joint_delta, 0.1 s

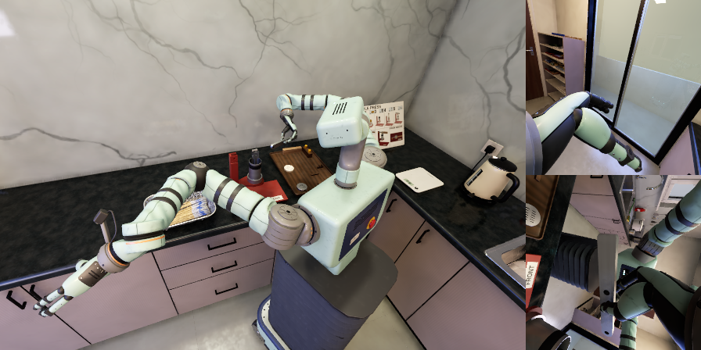R joints 105 63 -99 77 -60 131 -42, 442 -167 306, -12 77 -62, -99 -16 0, 4, tips 14 30 104, 19 46 106, 4 46 106. L joints 98 33 87 119 -28 -81 29, 243 708 397, 67 47 -57, 58 -82 0, 81, tips 13 10 103, 18 -89 104, 3 -90 105. Torso joints 263. Base. Camera -205 583 918, 55 -53 -64, -67 -74 5

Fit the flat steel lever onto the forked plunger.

R511485538516624348692496t503529485i497478489m500489494 B500500500
